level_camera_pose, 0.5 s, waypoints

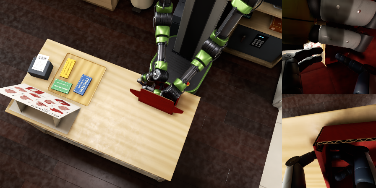R 55 1764 655, -7 99 -8, 91 3 -41, 4, tips 0 -14 130, 12 7 126, -12 7 126. L 30 1709 598, -90 35 27, 31 93 -17, 29, tips 0 24 129, 12 -23 130, -12 -23 131. Base. Camera 2548, 1 95 32, 100 -1 0
R514941414493599492591503459004t500500500i500500500m500500500 L507927399410535527531593483029t500500500i500500500m500500500 B500500500

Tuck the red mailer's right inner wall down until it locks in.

R514942414493599491591503459000t500510496i500493496m500487490 L508932399t500499500i500500499
